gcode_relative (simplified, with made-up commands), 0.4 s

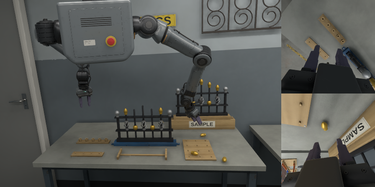R 283 -612 892, 21 -47 -86, 95 31 6, 44. L 344 162 1074, 19 7 -98, 37 -93 0, 44. Base. Camera -1088 -66 1468, 97 -11 -24, -12 -99 -6

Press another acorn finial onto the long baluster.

T1 G91 G1 X3.4 Y-28.3 Z-59.4 A-2.1 B2.1 C1.9 S44.5
